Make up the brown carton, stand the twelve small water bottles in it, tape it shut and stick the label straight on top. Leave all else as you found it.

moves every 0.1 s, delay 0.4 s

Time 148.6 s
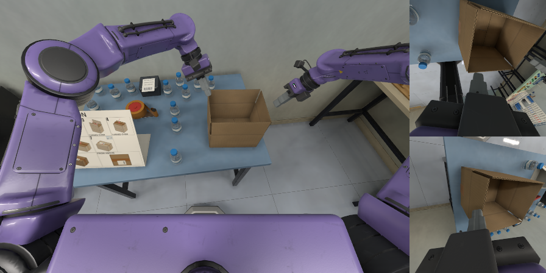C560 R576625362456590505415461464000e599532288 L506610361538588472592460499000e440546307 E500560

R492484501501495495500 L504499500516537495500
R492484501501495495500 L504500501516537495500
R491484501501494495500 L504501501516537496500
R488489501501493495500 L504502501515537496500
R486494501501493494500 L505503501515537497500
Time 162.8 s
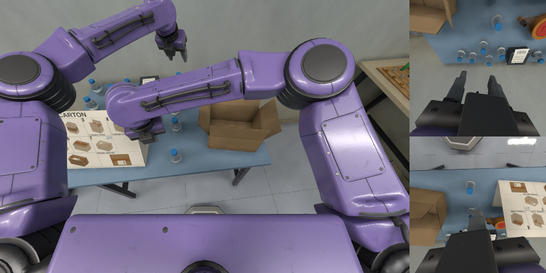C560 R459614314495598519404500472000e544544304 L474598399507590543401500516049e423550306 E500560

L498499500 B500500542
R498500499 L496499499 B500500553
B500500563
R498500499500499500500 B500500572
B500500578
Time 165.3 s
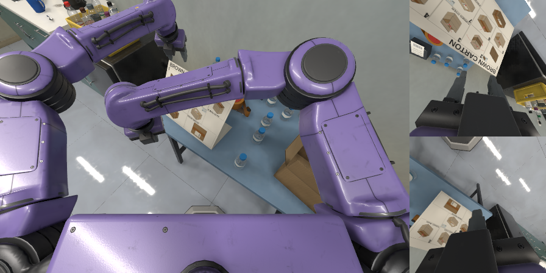C560 R459614314495598520404501472000e544544304 L474597400507590543401500516049e422550305 E500560

B565495419
B566495418
B565495418
B561495423
B557496429
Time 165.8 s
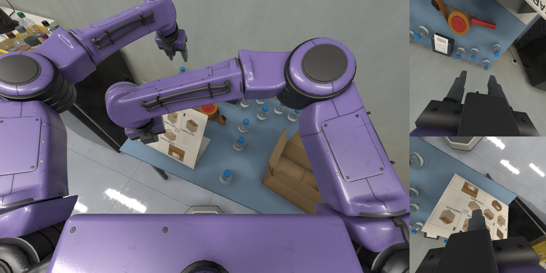C560 R460614314495598519404500472000e543543301 L475598400507590543401500517049e422550301 E500560

B550497439
L500498497 B542498450
L498498497 B531498460
B521499473
B510499487
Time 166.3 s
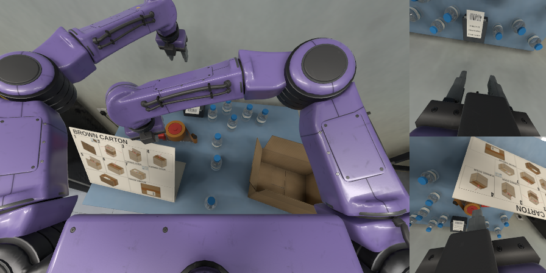C560 R459614314495598519404500472000e543543301 L475599399507590543401500517049e422550301 E500560

R498498496 L497497496 B501499491
R498499496 B494499481
R499499497 L499498497 B489500462
B485500445
L506500500 B482500433
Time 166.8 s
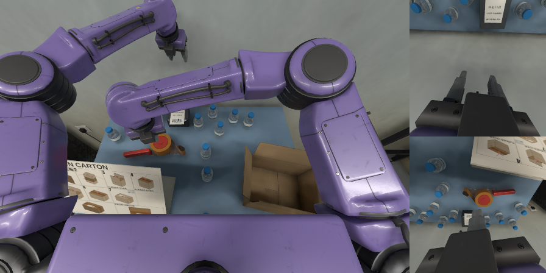C560 R459614314495598519404500472000e544543303 L475599399507590543401500517049e423550305 E500560

R504499500 B479501425
L502499499 B478501418
R500499498 B477501416
B478501418
B479501423
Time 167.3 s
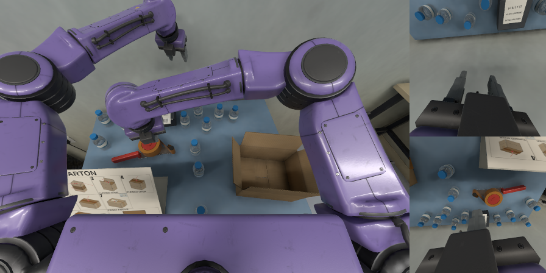C560 R459614314495598519404500472000e542543305 L475598399507590543401500517049e421550305 E500560

R500500501 B482501432
B485500445
B489500461
R497501500 L497500500 B494500479
L496500500
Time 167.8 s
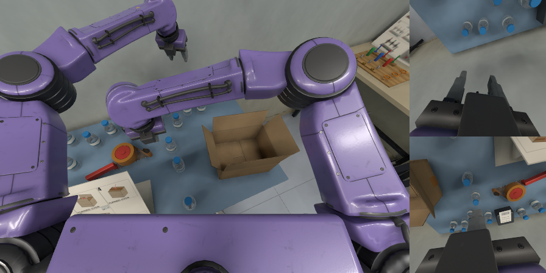C560 R460614314495598519404500472000e543543306 L475598400507590543401500517049e421550306 E500560

R497501501 L496501501
hold
hold
hold
R501499498
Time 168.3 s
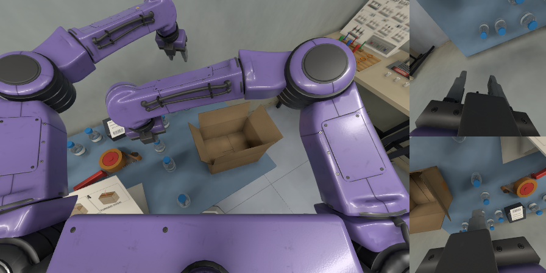C560 R459614314495598519404500472000e544543304 L475598400507590543401500517049e423550307 E500560

hold
hold
hold
hold
hold
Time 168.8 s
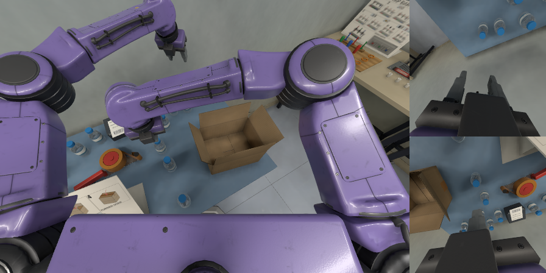C560 R459614314495598519404500472000e544543304 L474598399507590543401500517049e423550307 E500560

R494515509502495501500 L489522490492495500500
R488530519505490503540 L477544480484490499500
R482545528507486504540 L466565471477486499500
R479551533508483505540e493540510 L461573468474484498500e487526503
R478552534509483505513e493543509 L460575466473484498500e489530503
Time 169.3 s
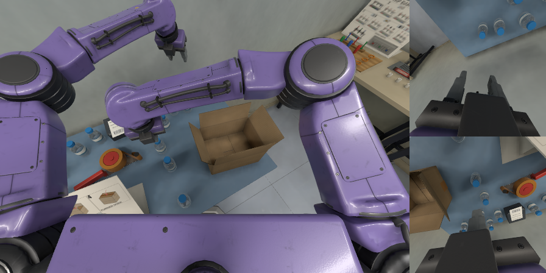C560 R459614314495598519404500472000e544544304 L474599399507590542401500516049e423550306 E500560

R479553533509482505500e493545507 L460575464472483499500e492533503
R480553532509482505500e493545505 L461574463472483499500e496537504
R480553532510482506500e492545503 L462573463472483499500
R479553533510482506500 L462573464472483499500
R479551531509483506500 L463570466473484499500
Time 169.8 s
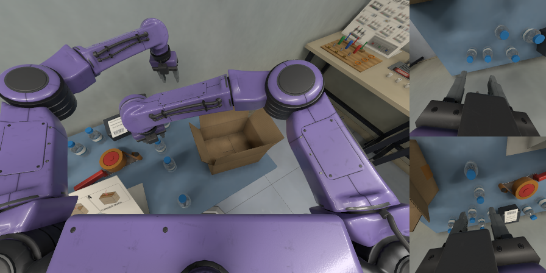C560 R453630324486596525410499456050e542554306 L462621389504598517400504499049e420557307 E500560

R484538524507487504500 L473552474480488499500
R491523514 L484531484
hold
L498504496
hold
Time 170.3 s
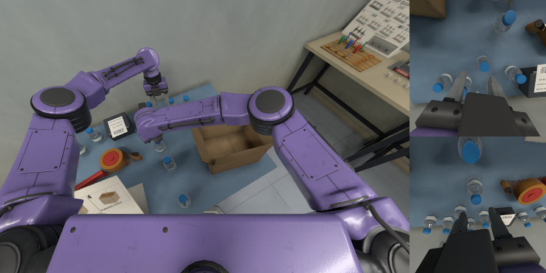C560 R445649336474592531422499437050e538570307 L448648376505598483403501476049e419571308 E500560

hold
hold
hold
R500511500
R500521500e497514497
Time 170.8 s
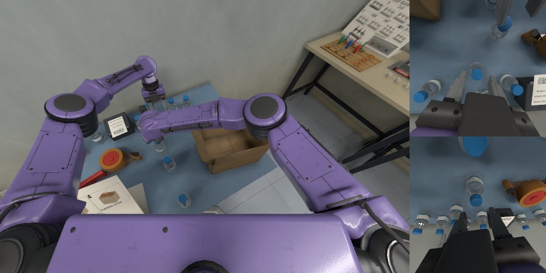C560 R443653338471590532425500433050e537575307 L445653374507597477404500472049e421576309 E500560

R500532500e494522496
R500535500
R500527500
R500516500500500501469
hold
